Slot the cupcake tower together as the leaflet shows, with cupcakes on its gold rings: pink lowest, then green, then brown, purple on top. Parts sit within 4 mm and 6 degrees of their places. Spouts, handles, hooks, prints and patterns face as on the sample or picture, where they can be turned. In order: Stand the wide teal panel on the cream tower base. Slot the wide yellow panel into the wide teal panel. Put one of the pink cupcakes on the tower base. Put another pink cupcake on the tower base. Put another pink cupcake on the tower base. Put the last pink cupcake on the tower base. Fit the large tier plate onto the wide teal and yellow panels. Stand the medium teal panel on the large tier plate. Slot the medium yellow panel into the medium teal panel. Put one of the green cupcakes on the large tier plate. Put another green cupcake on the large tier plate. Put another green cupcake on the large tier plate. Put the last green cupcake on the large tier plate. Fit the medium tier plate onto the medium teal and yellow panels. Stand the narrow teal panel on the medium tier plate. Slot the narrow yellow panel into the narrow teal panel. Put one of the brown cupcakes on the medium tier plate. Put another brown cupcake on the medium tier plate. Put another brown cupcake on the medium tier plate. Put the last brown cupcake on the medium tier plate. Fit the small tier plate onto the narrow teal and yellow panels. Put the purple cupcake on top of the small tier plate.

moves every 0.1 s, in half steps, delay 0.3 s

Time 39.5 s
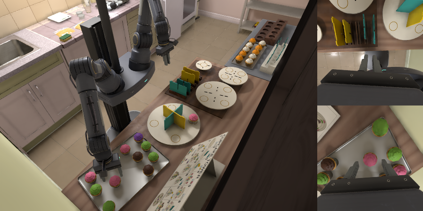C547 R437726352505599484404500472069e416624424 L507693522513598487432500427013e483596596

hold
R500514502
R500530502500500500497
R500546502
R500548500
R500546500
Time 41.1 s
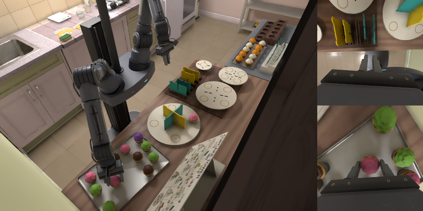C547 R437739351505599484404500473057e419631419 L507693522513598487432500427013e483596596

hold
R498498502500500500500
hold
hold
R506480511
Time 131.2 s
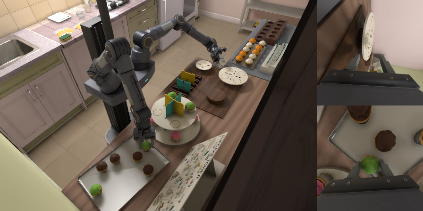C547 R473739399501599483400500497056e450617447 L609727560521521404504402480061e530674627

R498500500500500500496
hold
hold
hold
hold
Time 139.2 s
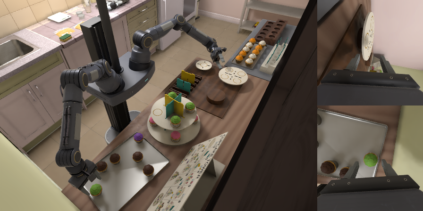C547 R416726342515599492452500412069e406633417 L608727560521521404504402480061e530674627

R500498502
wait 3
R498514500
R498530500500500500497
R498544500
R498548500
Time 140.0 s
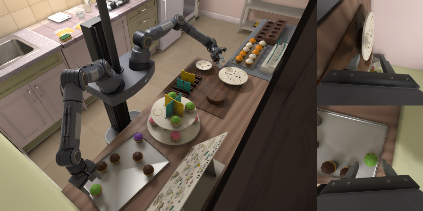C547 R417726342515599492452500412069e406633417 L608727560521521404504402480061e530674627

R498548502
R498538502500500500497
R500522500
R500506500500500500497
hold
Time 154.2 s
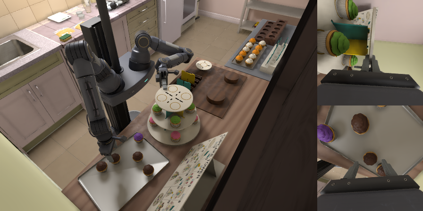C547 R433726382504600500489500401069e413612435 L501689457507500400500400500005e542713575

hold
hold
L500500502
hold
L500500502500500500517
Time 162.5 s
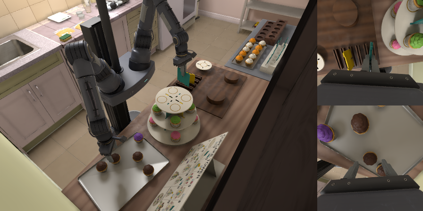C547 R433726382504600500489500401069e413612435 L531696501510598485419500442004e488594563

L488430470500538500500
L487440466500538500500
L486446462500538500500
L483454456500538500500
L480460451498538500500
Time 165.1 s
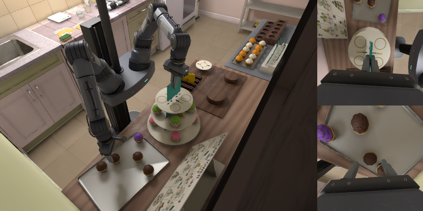C547 R433726382504600500489500401069e413612435 L512669442488598487427500568004e495611524

L498518502
L499510504
hold
L501500504
hold
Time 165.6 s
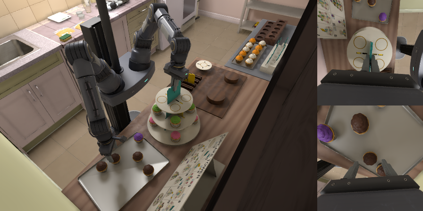C547 R433726382504600500489500401069e413612435 L512674441487598487427500568004e495611524

L500500502500500500510
L498500502500500498506
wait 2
L501496504
L501476504
L501456506
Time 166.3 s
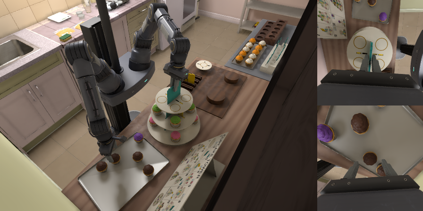C547 R433726382504600500489500401069e413612435 L512675441488598487427500568010e495611524

L504446518498494500500
L509448535500486500500
L516458560500474500500
L521474577500466500500
L525490583500462500500
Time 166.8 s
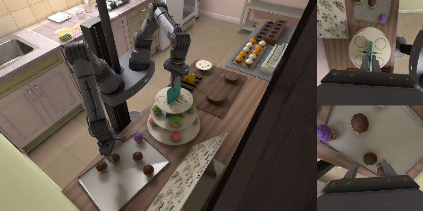C547 R433726382504600500489500401069e413612435 L512666443488598486425501566010e494609528

L525500583500462500504
L524514579500462500500
L524524579500460500500
L523536577500460502500
L521542573500462502500e487484547
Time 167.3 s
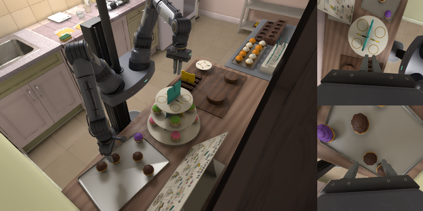C547 R433726382504600500489500401069e413612435 L518663462493598483408501540010e492599547

L522548571500462500500
L520550571500462500500
L522552571500462500500
L522552571502462500500
L521554573502460500500
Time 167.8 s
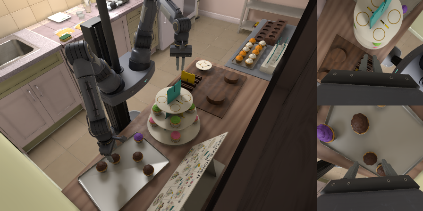C547 R433726382504600500489500401069e413612435 L524673481499598481400500505014e490595561

L521554573500460500500
L521554573500460500500
L523554573500460500500
L522552569500462500500
L520554571500462500500
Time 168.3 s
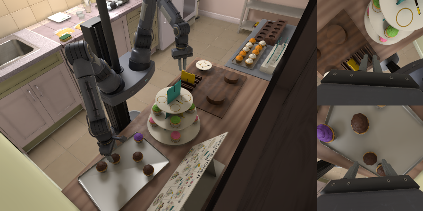C547 R433726382504600500489500401069e413612435 L529688499505598482405500470014e489594569

L520554571500462500500
L521554575502460500500
L520552571502462500500
L520552571500462500500
L516544560500468500500
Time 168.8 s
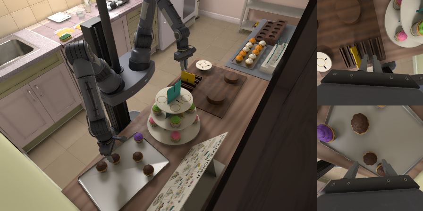C547 R433726382504600500489500401069e413612435 L535702517511598485421499439014e490594572

L513534546500476500500
L507518525500488498500
hold
hold
L498498502500500500500
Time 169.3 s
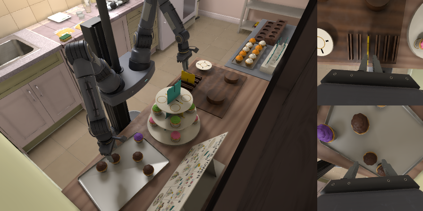C547 R433726382504600500489500401069e413612435 L539714532514598489441499419014e492595570

L498502502
L498512502
L498524502
L498534502
L498540500500498502500
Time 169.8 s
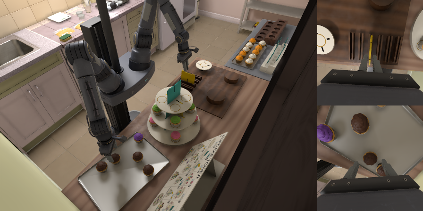C547 R433726382504600500489500401069e413612435 L539715532515598489442500419014e493595569

L498538500
L498532502
L498518502
hold
hold
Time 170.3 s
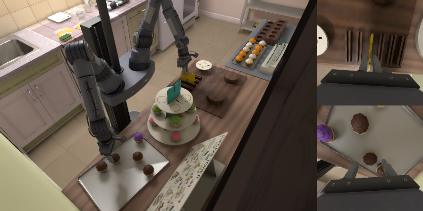C547 R433726382504600500489500401069e413612435 L539724532514598490442500418014e500598561

L498498502500500500486
hold
hold
hold
hold
hold
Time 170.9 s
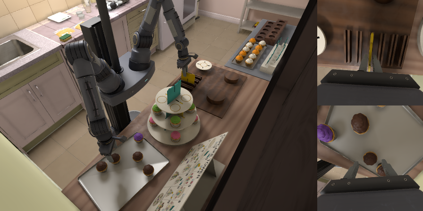C547 R433726382504600500489500401069e413612435 L539725532514598490442500418005e500598561

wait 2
L498476502
L498452498
L495428485500502498500
L487418466
L479410447500502500500
L475408436e460488522
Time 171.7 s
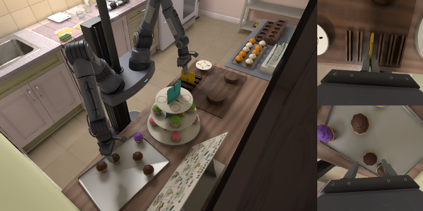C547 R433726382504600500489500401069e413612435 L539719532515598490442500418004e494595566

L474412430500504500500e467492511
L473414428
L473412428500504500500
L474412430500504502500
L473412428
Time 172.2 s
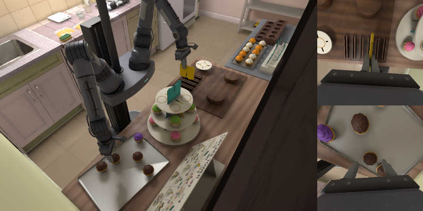C547 R433726382504600500489500401069e413612435 L533696516515598490440501420004e484593572

L473412426498504500500
L473412428
L474412430500504500500
L474412430500504500500
L473414428500504500500
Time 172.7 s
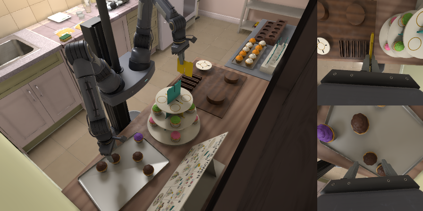C547 R433726382504600500489500401069e413612435 L527673497514598489438500422004e480592567

L473418424498504500500
L469424418498504500500
L466440411500504500500
L464460401500504500500
L466488399500504500500
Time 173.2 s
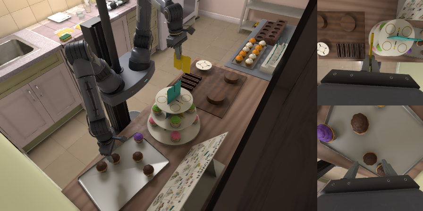C547 R433726382504600500489500401069e413612435 L520651477513598489435500424004e478594552

L466508399498504500500e490546400
L472518420
L479518445498502498500
L489510476
hold
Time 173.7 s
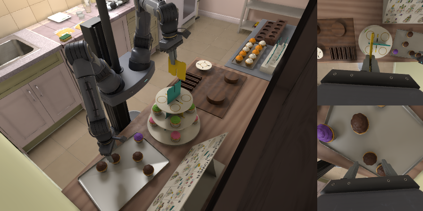C547 R433726382504600500489500401069e413612435 L511646451512599489433500426004e476604528

hold
L501498504
L501502504
L500516502
L498532502
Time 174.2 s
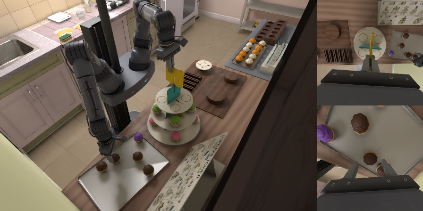C547 R433726382504600500489500401069e413612435 L509648445513598488432500426004e476605525

L499544504
L499552504
L501558504
L501558504
L501558504
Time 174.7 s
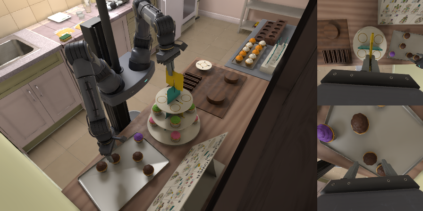C547 R433726382504600500489500401069e413612435 L509655445513598488432500426004e475604526

L499556504
L499548504
L499536504
L501528504
L501522504
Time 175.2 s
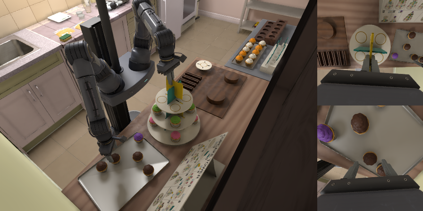C547 R433726382504600500489500401069e413612435 L509670445513598488432500426004e475605526

L500512502
hold
hold
L501508504500500502510
L501508504500500502509
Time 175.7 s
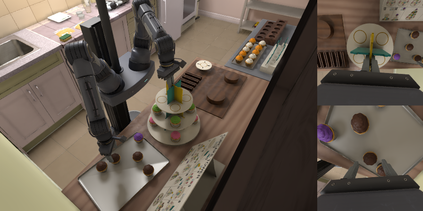C547 R433726382504600500489500401069e413612435 L509674445513598488432500427004e475605525

hold
L498508502500500500500
L498500502
hold
L499484504
L500464502
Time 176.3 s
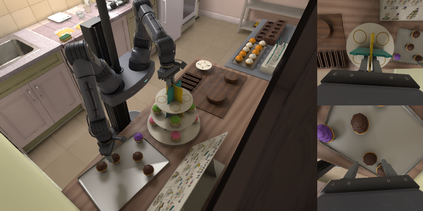C547 R433726382504600500489500401069e413612435 L509676445513598488432500427013e475605525

L502442508
L505426515496498501500
L516442538491494504539
L530488569481490508500
L539524592475486509500e513454606
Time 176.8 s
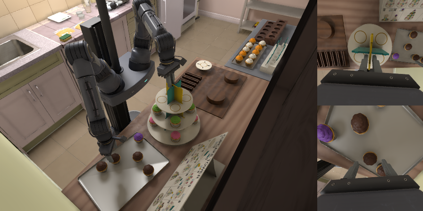C547 R433726382504600500489500401069e413612435 L510667446513598488432500426013e475603528

L541538602473484509500
L538538597475486507500
L539540594475486509500
L542542598475484509500
L542542600475484509500
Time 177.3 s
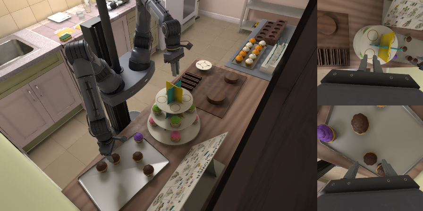C547 R433726382504600500489500401069e413612435 L518668465509595470441481422030e479594554

L542540600473484509500
L542540598473484509500
L542540600475484509500
L540538596475486509500
L541538596475484509500
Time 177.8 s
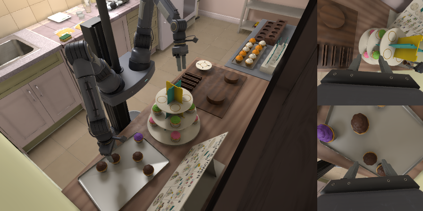C547 R433726382504600500489500401069e413612435 L529679490507586450455458422052e486593580

L542540598475484509500
L542540598475486509500
L541538596475486507500
L546538597475484507500
L546536597475484507500e566514452
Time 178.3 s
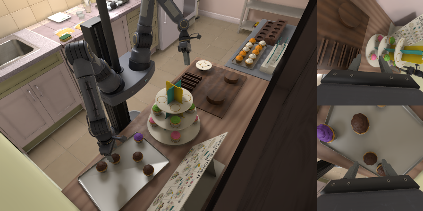C547 R433726382504600500489500401069e413612435 L539689515509573432470437428052e487595590

L543536595475486507500
L544538599473486507500
L544538599473484507500
L544538599473484509500
R496506503 L542538600475484509500
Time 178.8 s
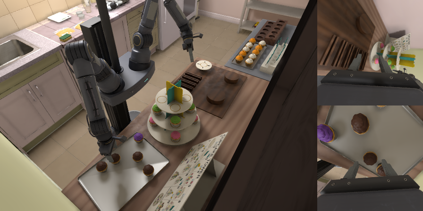C547 R433726382504600500489500401069e413612435 L550699540514556419484420442052e505601580

R495522505 L542538598475486509500
R495536505500498500497 L542538598473484507500e580598545
R497546505 L542540598473484507500e568602554
R498550502 L541550594475484509500e551602571
R500544500 L537558584479488508500e526592591
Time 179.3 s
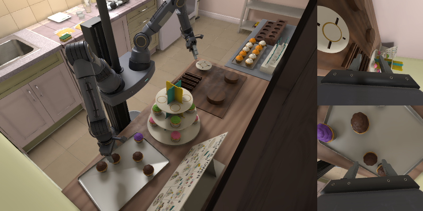C547 R433729383504600500489500401069e414613433 L562709566522538410497408461052e530622586

R498530500 L527562566483490505500e511582586
R498512500500502500497 L514556538490492502500
R498502500 L505540513
R498500498500500500497 L501520504
hold
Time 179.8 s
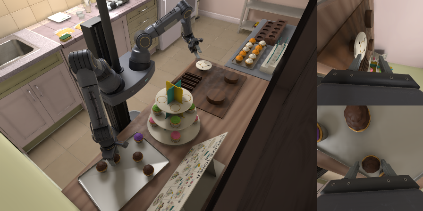C547 R433739383504600500490500401063e416619428 L571724587531521407506402480052e538645605

R498498500498500498497
L498498500500500500500
R498498500500500500497
hold
hold
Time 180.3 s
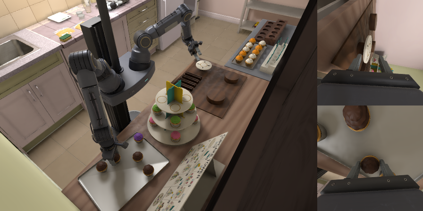C547 R433739383504600499489500401058e416618428 L571728588532521408507402480052e538648606

hold
R498500500500500500497
R498500500500500500496
L498498498
hold
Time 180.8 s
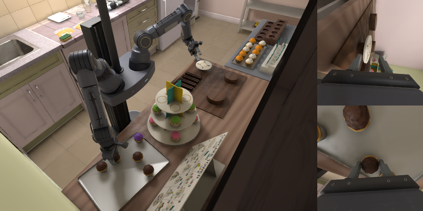C547 R433739383504600500489500401054e416618428 L572728588532521408507402480052e538648606

hold
hold
hold
R503478504
R507452507
R521422514
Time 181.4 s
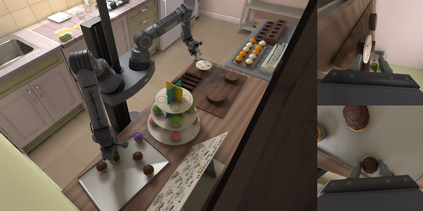C547 R433739383504600500489500401051e416619428 L571728588532521408507402480052e538648606

R533404522
R540394527
R542392528
R542392526
R542392526
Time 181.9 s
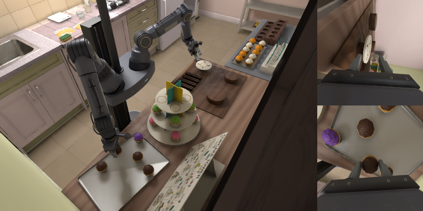C547 R439720387504600499489500401051e414608440 L571728588532521408507402480052e538648606

R542394528
R543398530
R551400533
R558408537
R567418542500500498500
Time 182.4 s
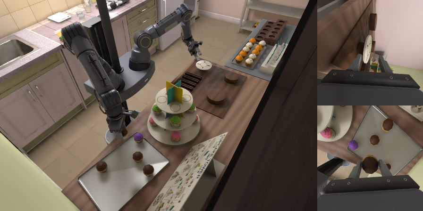C547 R451692394504600499489500401051e408600452 L571728588532521408507402480052e538648606

R574426544
R582438551499500496500
R586448554
R591450557
R591454555499500496500
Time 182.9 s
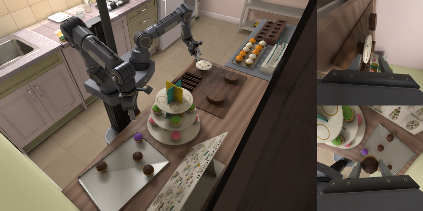C547 R469671406505600499489499401051e408597457 L572728588532521408507402480052e538648606

R591456557
R591456557499500496500
R591456557499500496500
R589456556
R591456557499500496500
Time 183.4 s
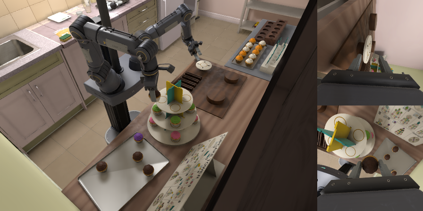C547 R494659421507600498489499401051e420598458 L572728588532521408507402480052e538648606

R591462555
R591482557
R586510554
R565552542502500502500
R542588528503500504500
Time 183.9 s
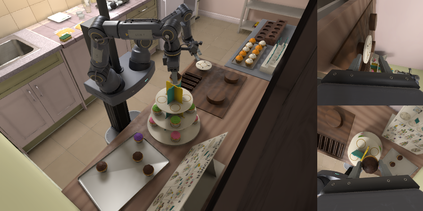C547 R518650436509600497489498401051e439602461 L572728588532521408507402480052e538648606

R517608513503500504500
R501608504503500504500
R494588501503500504500e516510497
R494564501501500504500
R496532501
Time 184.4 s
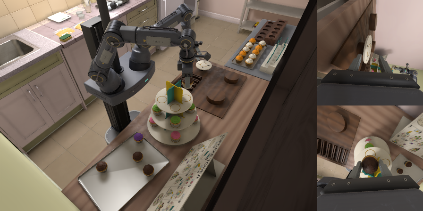C547 R529671443506600499489500401051e449608462 L572728588532521408507402480052e538648606

R496510499
hold
hold
hold
R498498500
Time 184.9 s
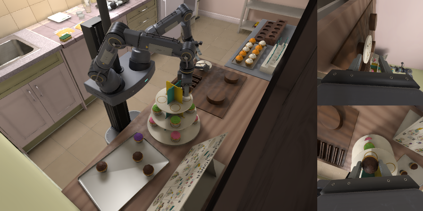C547 R528680443504600499489500401051e451609462 L572728588532521408507402480052e538648606

R498506500
R496518499
R495528497
R495528497
R496520499500500500518
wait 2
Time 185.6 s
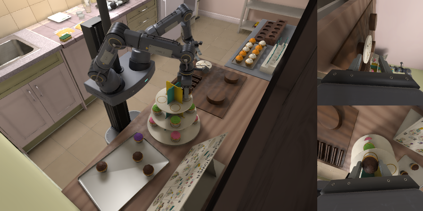C547 R528684443504600499489500401051e451609461 L572728588532521408507402480052e538648606

hold
hold
hold
hold
hold
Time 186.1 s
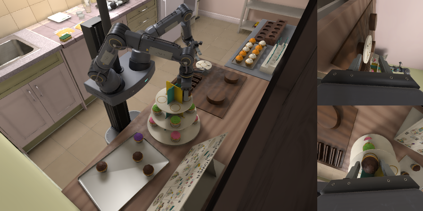C547 R528686443504600499489500401069e451609461 L572728588532521408507402480052e538648606

hold
hold
R496500499
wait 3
R498476498
R498448498
R498416500499498496500
R496398501499500494500
R496384499499500494500
R493386495497502495500
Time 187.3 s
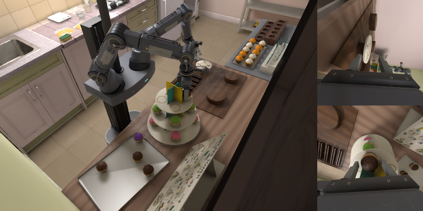C547 R528679443504600499489500401069e450608462 L572728588532521408507402480052e538648606

R480400480496512493500
R460426463496524493500
R441478449497532495500
R431526440499536496500
R426556437500538498500
